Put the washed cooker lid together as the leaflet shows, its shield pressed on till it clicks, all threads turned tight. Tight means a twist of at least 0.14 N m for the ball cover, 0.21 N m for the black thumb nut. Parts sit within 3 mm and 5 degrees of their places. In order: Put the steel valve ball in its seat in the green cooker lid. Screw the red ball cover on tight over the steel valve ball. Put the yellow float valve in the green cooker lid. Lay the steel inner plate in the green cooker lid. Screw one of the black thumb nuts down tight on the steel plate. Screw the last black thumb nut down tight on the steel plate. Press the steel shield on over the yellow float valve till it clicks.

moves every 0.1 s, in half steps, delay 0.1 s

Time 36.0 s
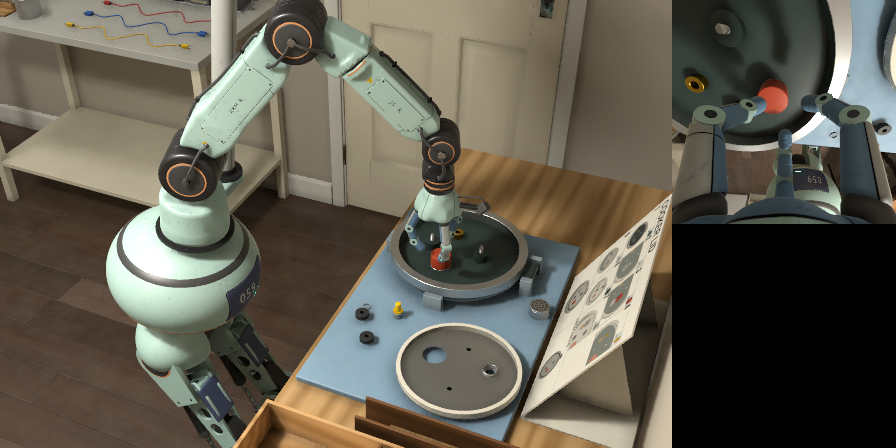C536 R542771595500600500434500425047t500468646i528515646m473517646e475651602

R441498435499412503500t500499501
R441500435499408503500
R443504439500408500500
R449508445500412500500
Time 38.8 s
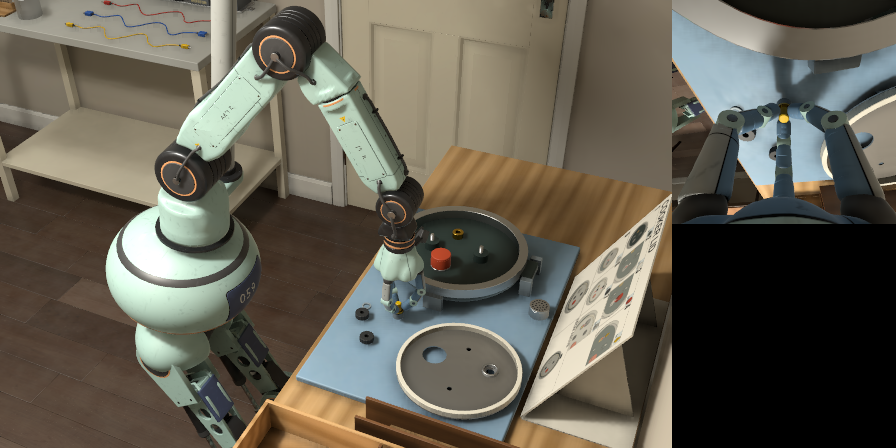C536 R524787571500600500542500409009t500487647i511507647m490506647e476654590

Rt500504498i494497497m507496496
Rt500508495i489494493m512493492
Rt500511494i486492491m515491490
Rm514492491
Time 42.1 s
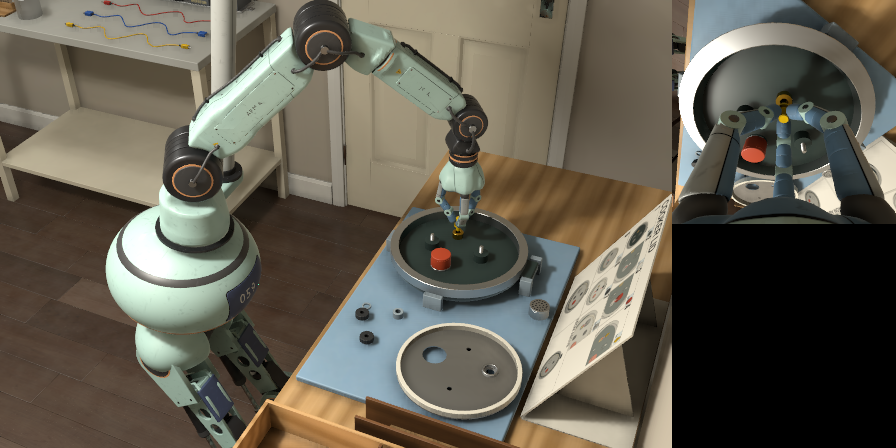C536 R559775626500600500590500457007t500488646i510506646m491505646e490662615

R500510500
R500510500
R500508500
R500508500
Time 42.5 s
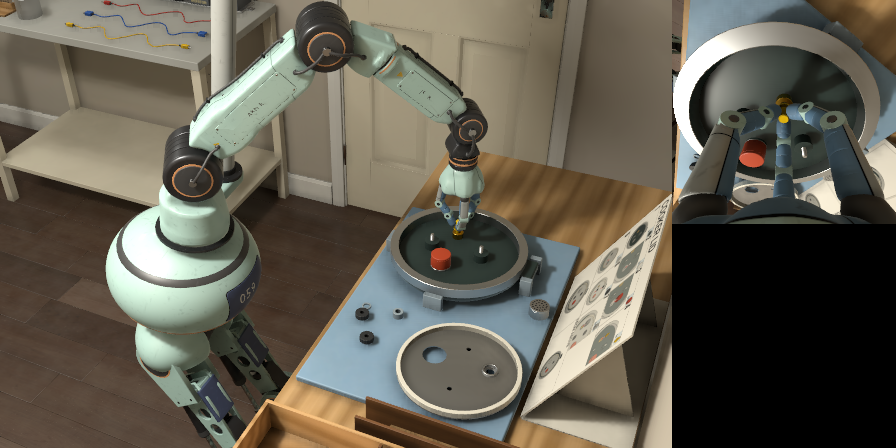C536 R559778626500600500590500457007t500488646i510506646m491505646e491663615

R500510500
R500510500
R500508500
hold
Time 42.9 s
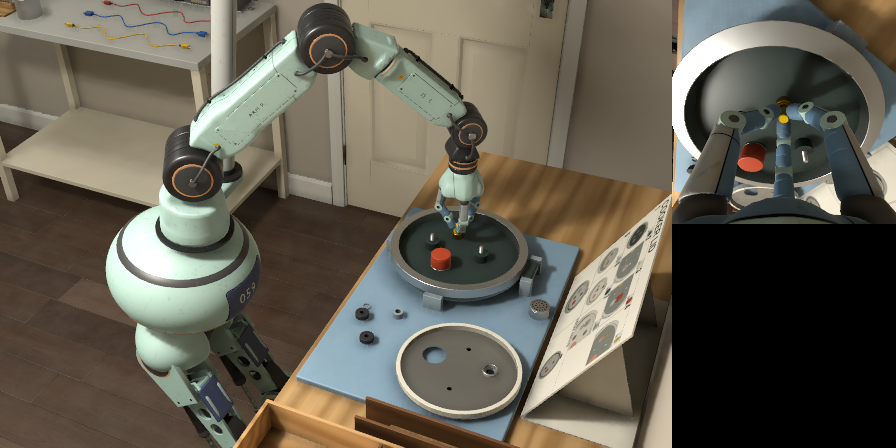C536 R559780626500600500590500457007t500488646i510506646m491505646e492664615

hold
R500500500t500505497i493497496m507496496
R500498500t500502499i497499499m503498499
Rt500499500i501500500m499500500
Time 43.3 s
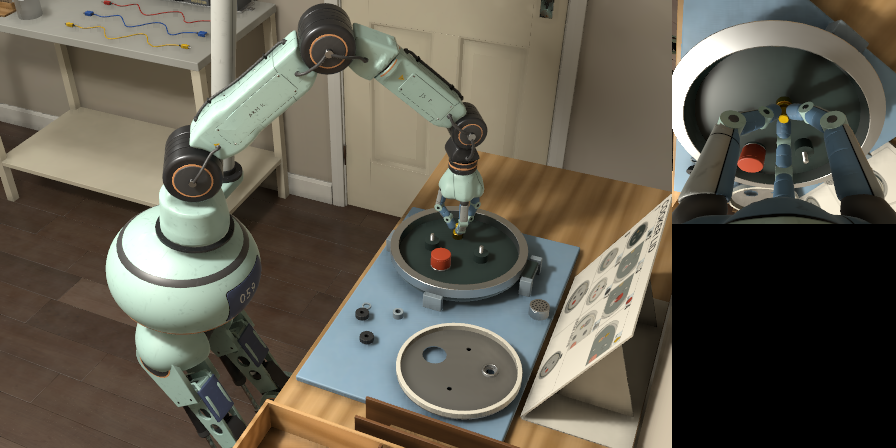C536 R559779626500600500590500457007t500488646i511506646m491505646e492664615

R500496500t500497500i503501500m497502500
R500494500t500495500i504502500m496502500
R500490500t500499500i501501500m497502500
R500476500t500493500i507504500m492505500
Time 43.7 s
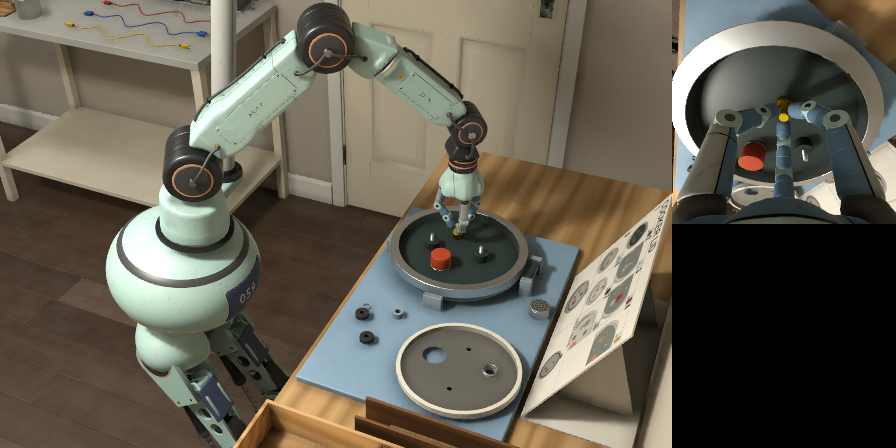C536 R559778626500600500590500457015t500484646i514507646m487507646e491663615

R500460491t500482500i516510500m483510500
R495462449500496500500t500472500i526516500m474515500
R489476405500490500500t500463500i533519500m468519500
R486488380500482500500t500461500i535520500m465520500
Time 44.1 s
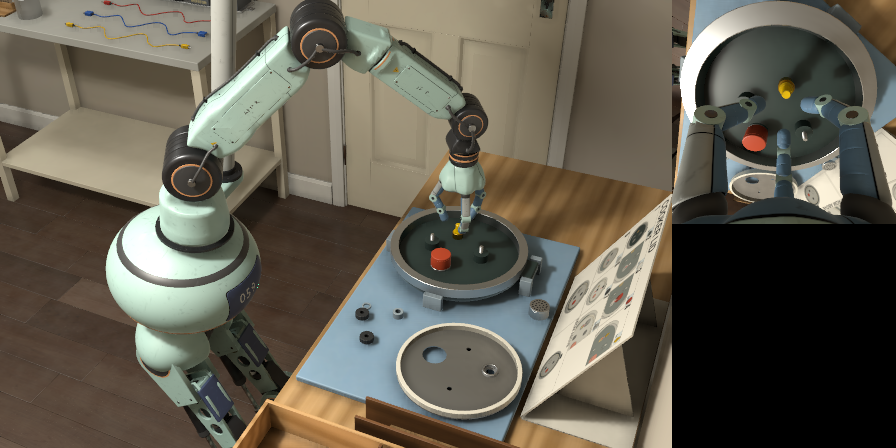C536 R558771615500600500592500460068t500457647i536521647m464521647e487659610

R484496372500478500500t500461500i531518501m465520500
R485498374498474501500i522513500m476514499
R487500373498472501500t500488499i513508499
R487500373498472501500t500497499
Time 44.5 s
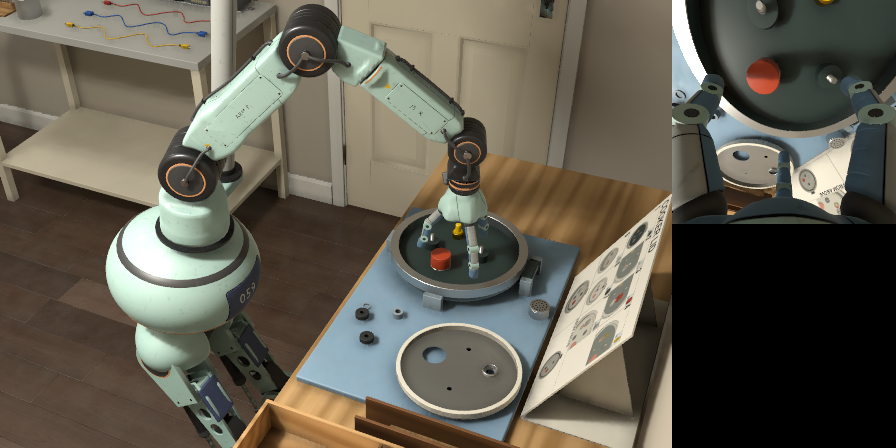C536 R555770587500600501598500478142t500419647i569540647m430540647e485659599

R485500374498474501500
R484500372500472500500t500499500
R485500374499472498500
R486502376497472499500
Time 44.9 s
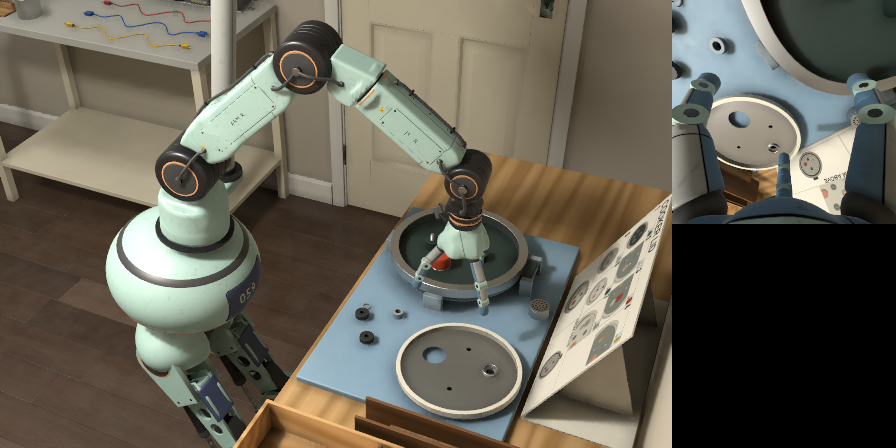C536 R552770559500600501600500499142t500418646i571541647m430541647e484662587

R487504377498472501500
R488508390498474501500
R488512408497476499500
R492516437497482499500
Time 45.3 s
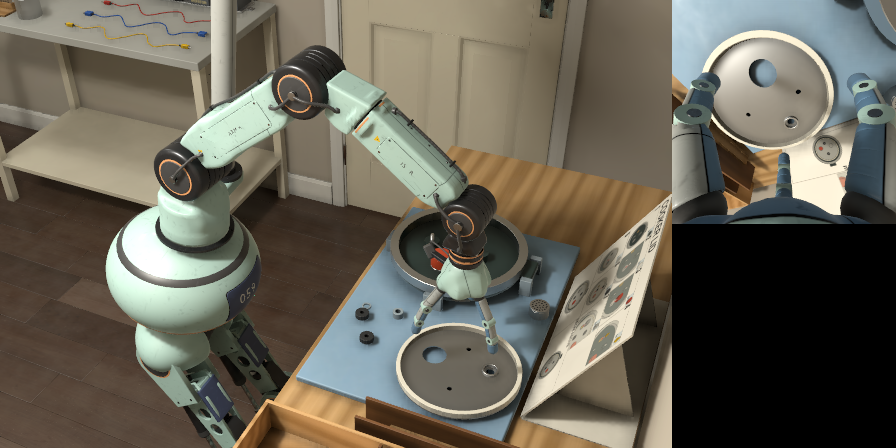C536 R550772535500600500598500518142t500418647i571541647m430541647e485668576

R495518462500488500500
R499512485500494500500
hold
hold
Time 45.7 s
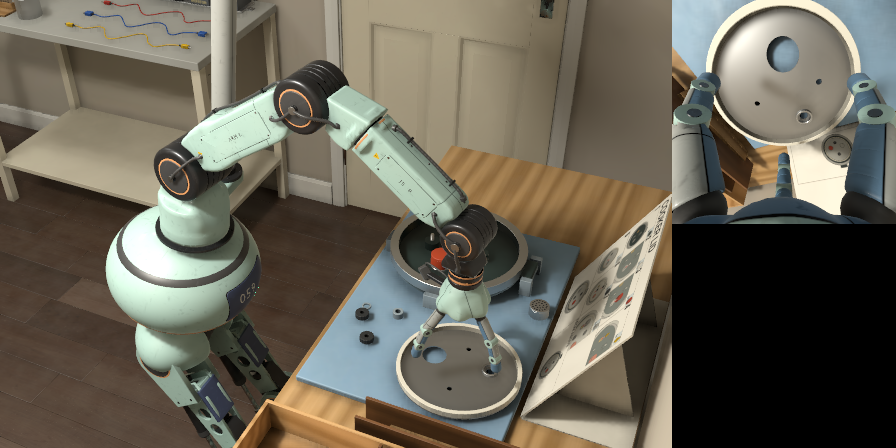C536 R549774530500600500597500524142t500418647i571541647m430541647e486671573

hold
hold
Rt500496498i504502498m495503498
Rt500487492i513507493m487507493
Rt500478485i520511486m480512486
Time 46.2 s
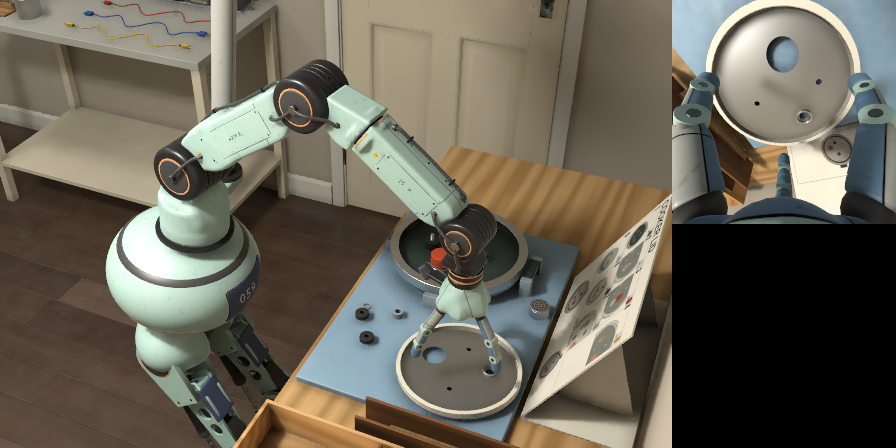C536 R549774531500600500597500524142t500413644i575543645m425543645e486671573

Rt500477483i521512484m480512484
Rt500485487
Rm492504493
hold
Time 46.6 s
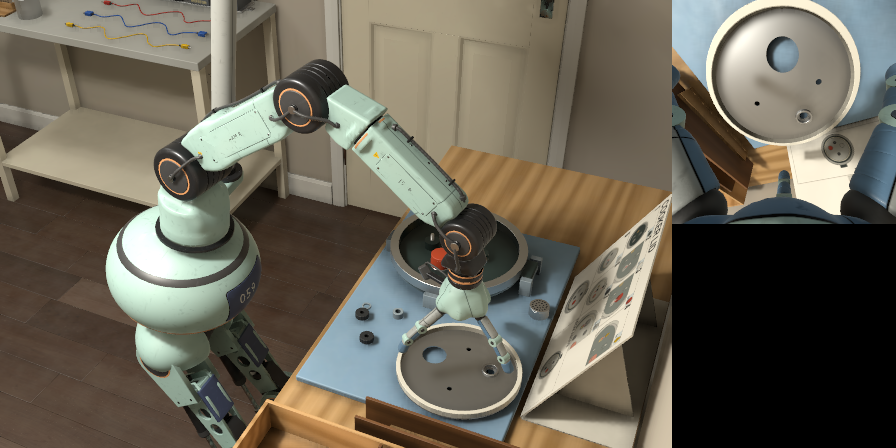C536 R549774531500600500597500524142t500391627i595555630m406555630e486671573

hold
R501512497t500506505i494497504m506497504
R501526497t500512510i489494508m512493508
R501532497t500512510i490494507
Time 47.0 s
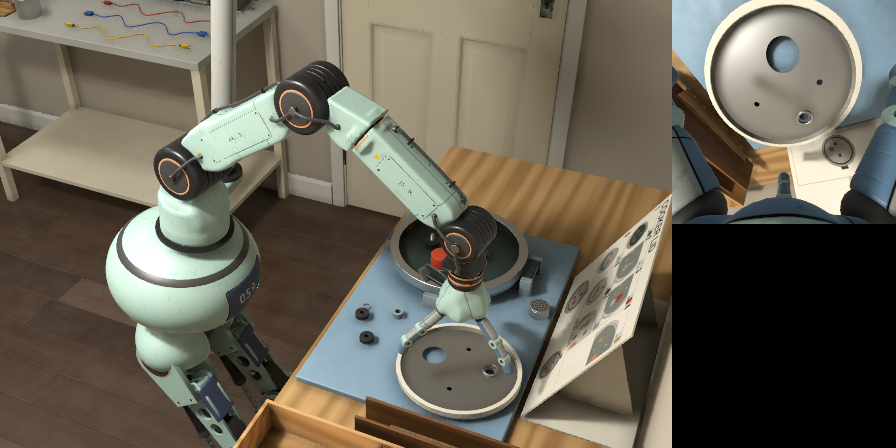C536 R549777530500600500597500524142t500397632i590552633m410552633e486672572

R500532500t500503502i499499501m502499501
R500532500t500511506i486492508m514492508
R500534500t500504502i492495505m506497504
R500534500t500513507i479488510m518490509
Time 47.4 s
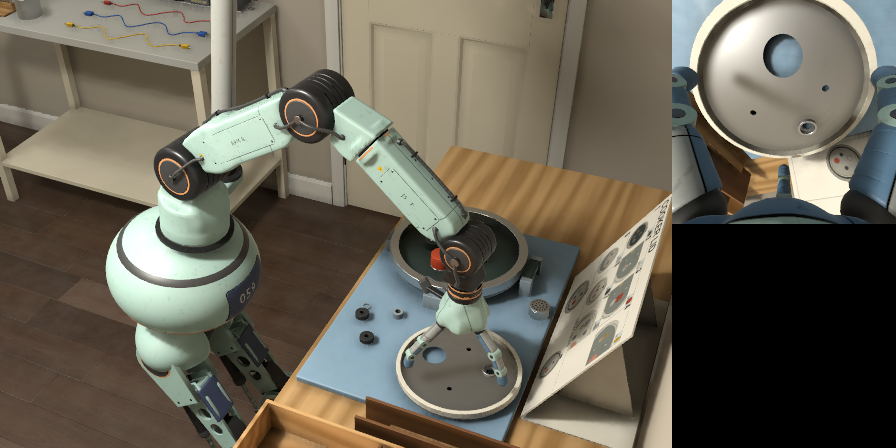C536 R549784530500600500597500524142t500408639i579545640m421545640e488676571

R500532500t500496498i503502498m496502498
R500526500t500495498i507504496
R500522500t500497500i508504497m494503498
R500512500t500490492i513507491m488507492
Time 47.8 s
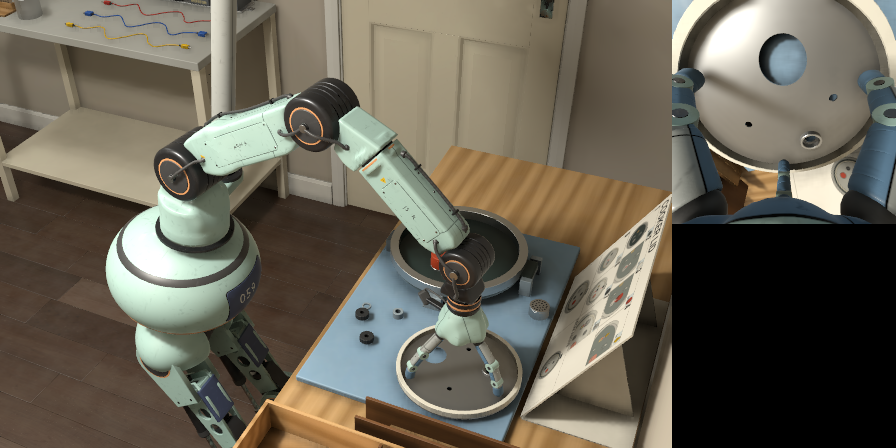C536 R549790530500600500597500524142t500405639i581546640m419546639e490679570

R500506500t500486488i515509489m485509489
Rm486509489
Rt500491493i509506492m491505492
Rt500490492i511506490m489506490
Rt500488491i513507488m487507488
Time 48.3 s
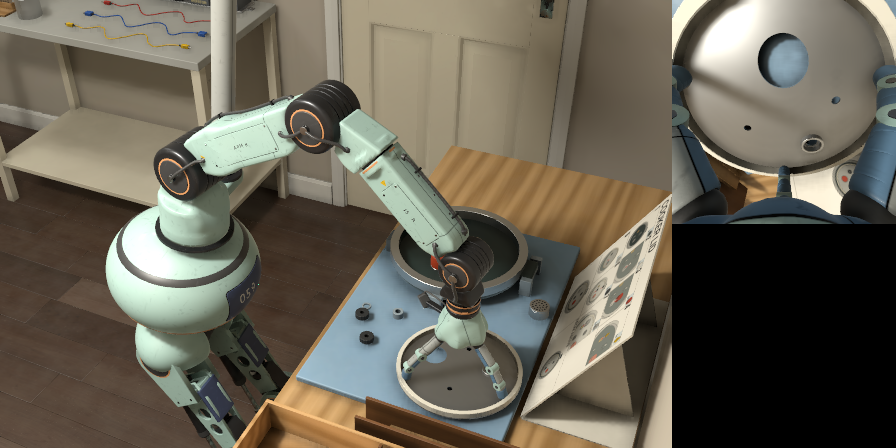C536 R549791530500600500597499524142t500399632i587550636m413550636e490679570

Rt500487490i514509487m486508487
Rt500485489i516510485m484509485
Rt500484487i517510482m483510483
Rt500483486i519511480m481510481
Rt500481484i521512477m480511478
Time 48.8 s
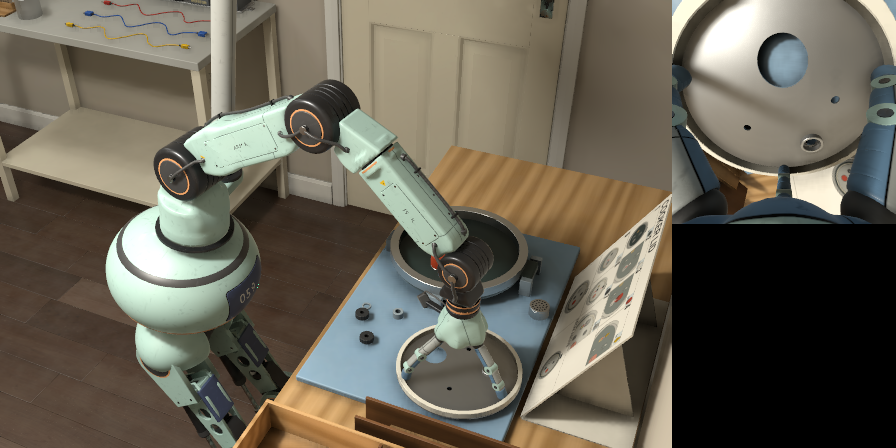C536 R549791530501600501597499524142t500399632i586549638m414550638e490679570

R500500500t500480483i522513474m478512475
R500490500t500479481i524514471m477514472
R500474500t500478480i525515469m476515470
R503454505498494501500t500477479i526517466m475516467
R503440514498486501500t500477477i527517463m473516464
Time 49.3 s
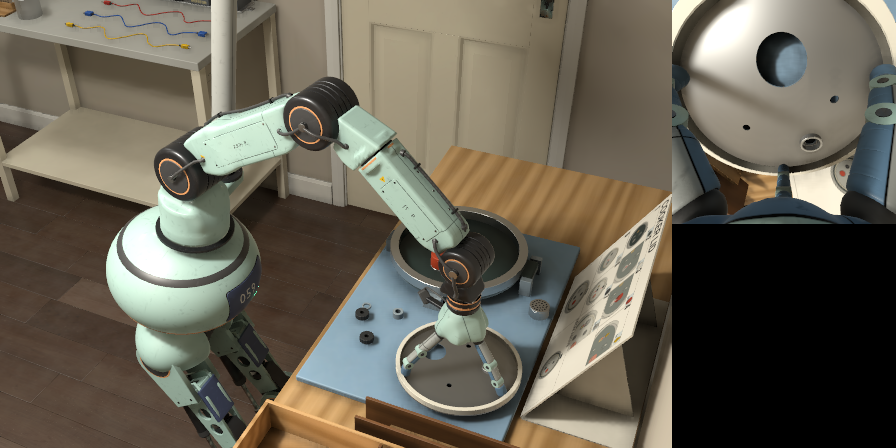C536 R549786530500600500597500525142t500398632i586549638m414549638e489676571

R505432538500476500500t500476476m472517462
R508436561500464500500t500475475i527517463m473517463
R508450581500456500500i527517464m474516464
R509466591501452502500t500474475i526517465m474516465
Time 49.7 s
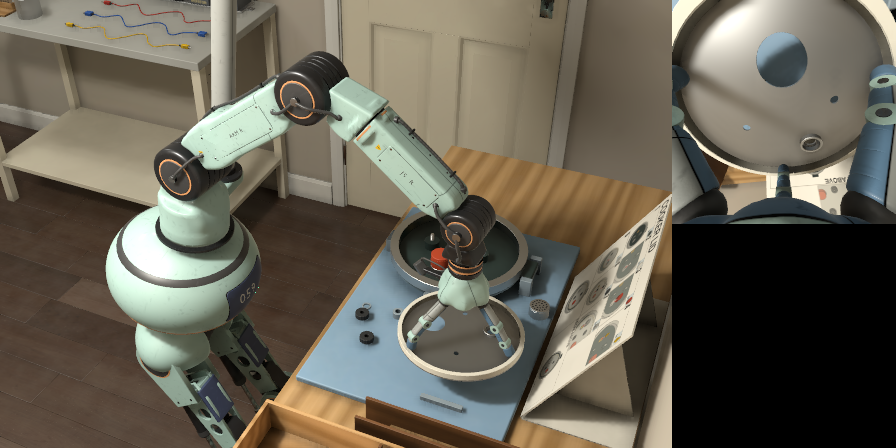C536 R551773542500600500587500548142t500398631i586549638m413549638e485666579

R511480599501450502500m475516466
R512490601500448500500i525516466m475516467
R511496599500450500500t500474474i525516466m476516467
R511496599501450502500t500473474i524516467m477515468
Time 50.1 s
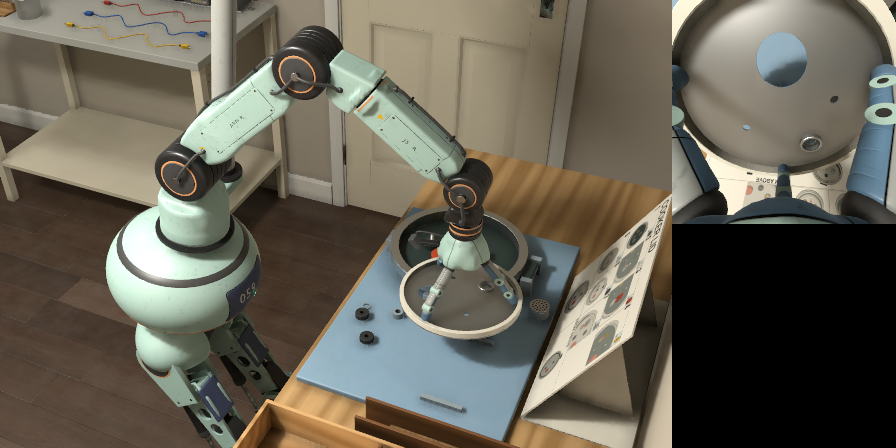C536 R553770564500600499563500578142t500398631i586549638m413549638e484661589

R511498599503450501500i523516468m477515469
R512498597502452499500i523516469m478515470
R511498599502450499500t500473473i522516469m479516470
R511498599500450500500i522516470m480516471
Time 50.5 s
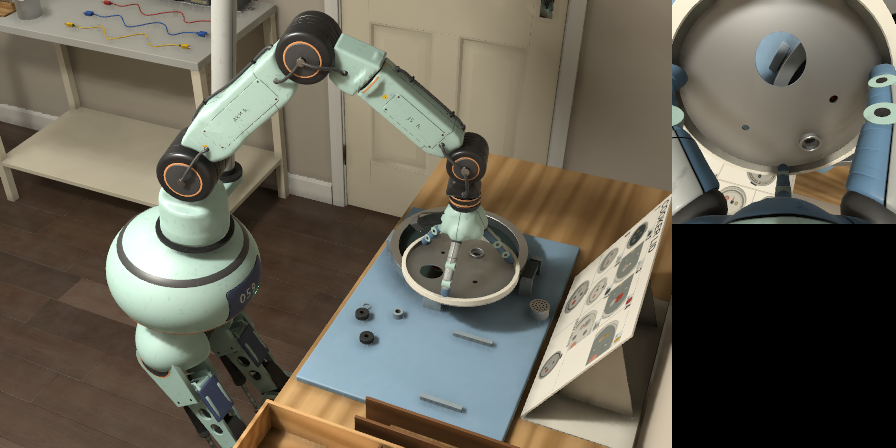C536 R555770586500600500529500596142t500397631i586548639m413548638e485659598

R510500598501450502500i521516470m480515471
R510500593503452501500t500474473i520517471m481515472
R509504582502454499500i520517471m482515473
R508508567502458499500t500475474i519517472m483514474
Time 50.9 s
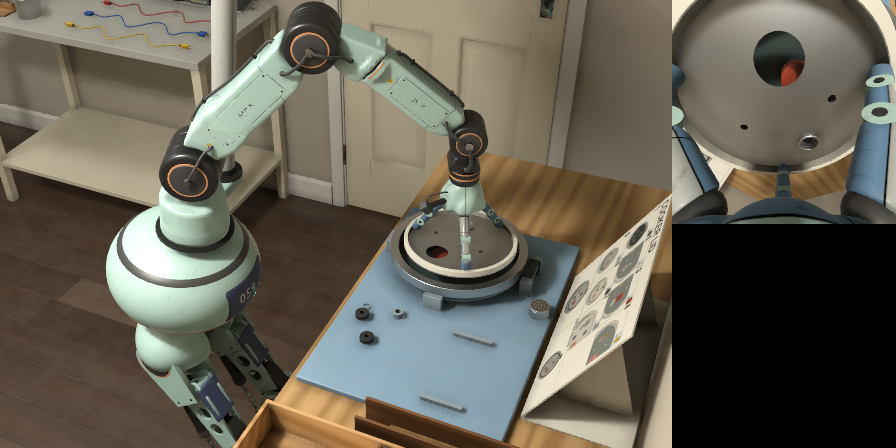C536 R557771606500600500491500600142t500396630i585547640m414549638e486659607

R505514542500470500500i519516472m483514474
R502516521500482500500t500475474i519516472m483513474
Ri519516472m483513474
Rt500475474i518516472m483513474
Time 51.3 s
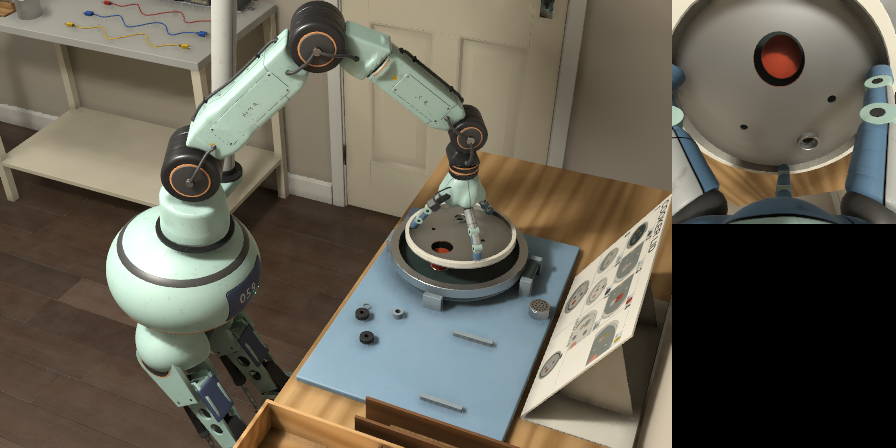C536 R558774612500600500476500597142t500396630i584547640m414549638e488660609

R500498500i518517472m483513474
Rt500475474i518517472m483514474
Ri518517472m483514474
Ri519517472m483514474
Rt500475474i519517472m483514474
Ri519517472m483514474
Rt500474474i519517472m483514474
Ri519517472m483514474
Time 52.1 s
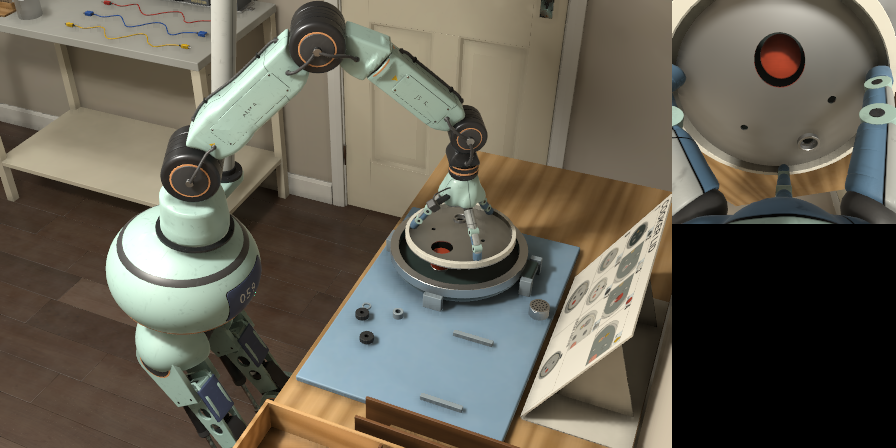C536 R558774612500600500476500597142t500396630i584548640m413550638e488660609

Ri519517472m484514474
Rt500475474i519516472m483514474
Ri519516472m483514474
Ri520515472m483514473
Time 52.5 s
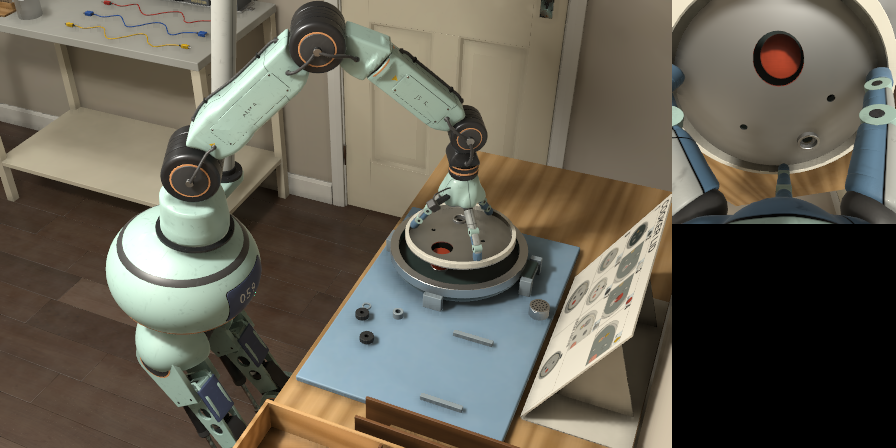C536 R558774612500600500476500597142t500395630i583550640m414549639e488660609

Ri520514472m482514473
Ri520514472m482514473
Rt500475474i520513472m482514473
Ri520513472m482514473
Rt500475474i521512472m482514473
Ri521513472m482514473
Rt500476475i521513472m482514473
Rt500476475i520513472m482514473
Ri521512472m482514473
Rt500476475i521512472m482514473
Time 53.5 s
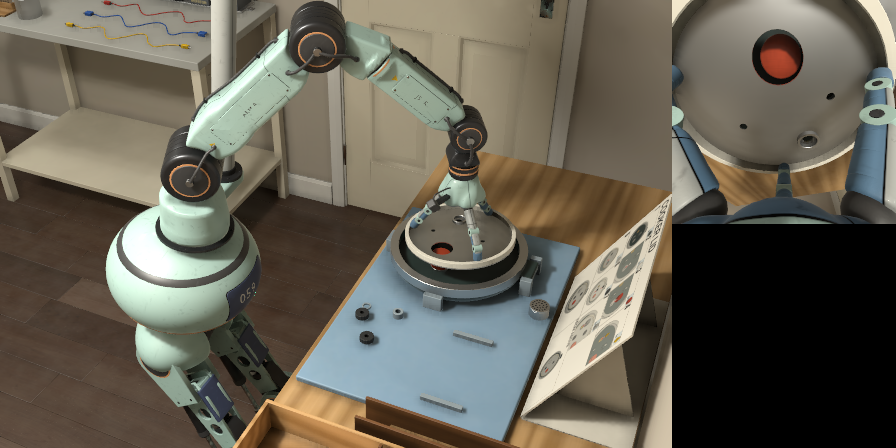C536 R558774612500600500476500597142t500394629i584549640m416549640e488660609

Ri520513473m481514473
Rt500476475i520513473m481514473
Ri520513473m481514473
Ri520513472m481514472
Ri520513472m481515472
Ri520513472m481515472
R500500500503500501500i520513472m481515472
R500504500506500504500t500476475i520513472m481514472
R500506500508500503500i520513472m481514472
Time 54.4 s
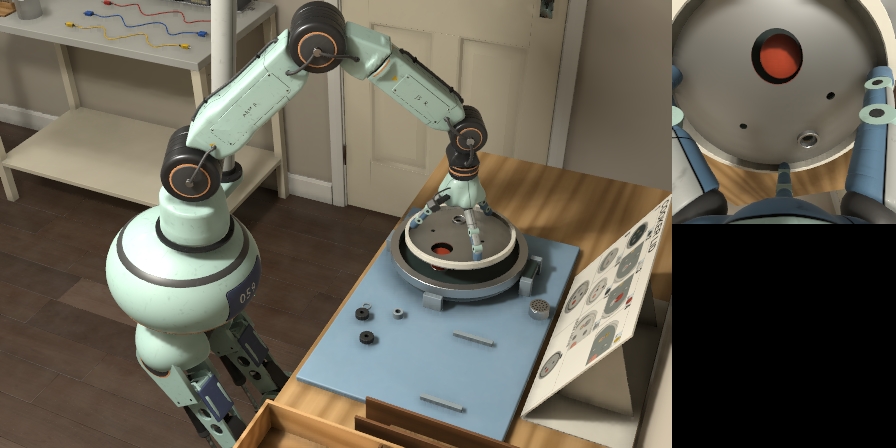C536 R558774612499600501476499597142t500395629i584549640m416549640e489661609

R498506501505498502500i520513472m481514472
R498506501503500501500t500477475i520513472m481515472
R498508501t500477475i520513472m481515472
R500508500i520513472m481515472
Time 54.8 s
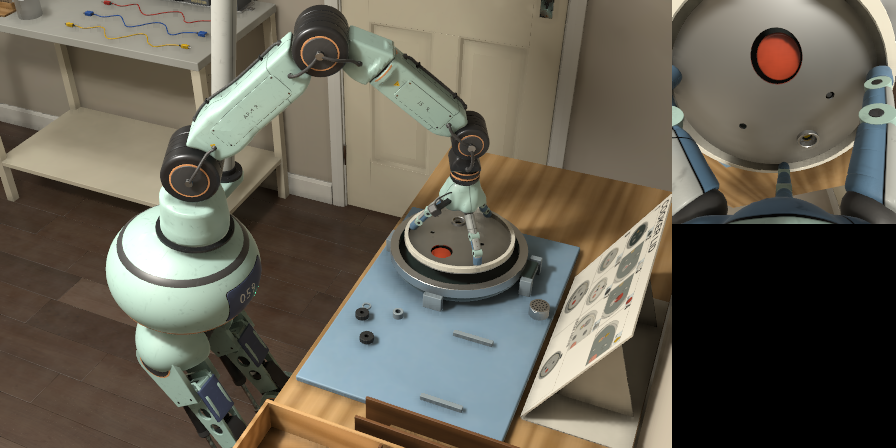C536 R558776612498600505476495597142t500394629i584548640m416549640e490662608

R500508500t500477475i520513472m481514472
R499510498i520513472m481514472
R499508498i520513472m481514472
R500508500i520513472m481514472
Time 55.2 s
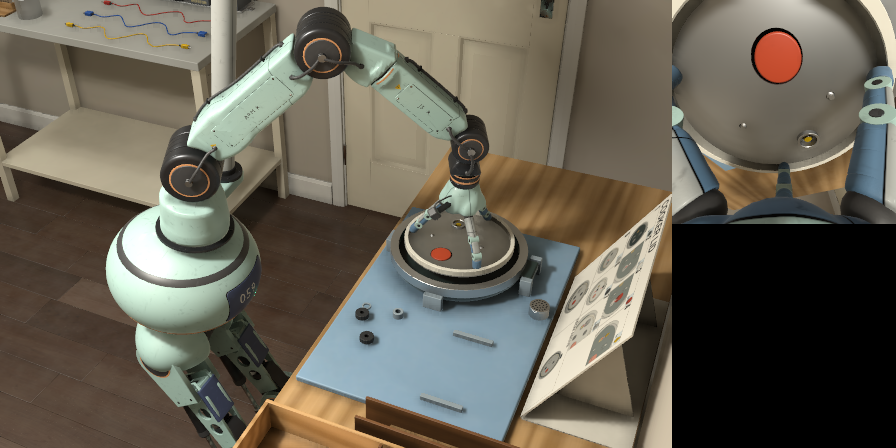C536 R558778612498600505476495597142t500394629i584549640m416549640e491663608

R500508500t500476475i520513472m481514472
R500508500i520513472m481514472
R500506500i520513472m481514472
R499504498t500477475i520513472m480514472
